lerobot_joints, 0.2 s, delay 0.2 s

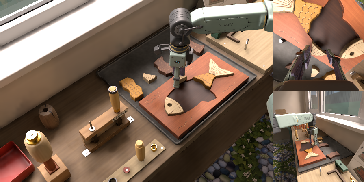R joints 39 104 -88 111 -76 87 11, 664 136 58, 0 0 -100, -87 50 0, 50. Torso joints 548. Base. Camera -25 446 876, 63 -14 -76, -29 -95 -7
{"j1.pos": 39.5, "j2.pos": 104.4, "j3.pos": -88.1, "j4.pos": 111.2, "j5.pos": -75.8, "j6.pos": 86.6, "j7.pos": 11.4, "grip.pos": 42, "t1.pos": 547.8, "forward.pos": 0.0, "left.pos": 0.0, "turn_left.pos": 0.0}

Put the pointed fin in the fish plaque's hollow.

{"j1.pos": 39.4, "j2.pos": 104.1, "j3.pos": -88.8, "j4.pos": 111.8, "j5.pos": -76.6, "j6.pos": 86.0, "j7.pos": 11.9, "grip.pos": 37, "t1.pos": 547.8, "forward.pos": -0.1, "left.pos": 0.0, "turn_left.pos": 0.0}
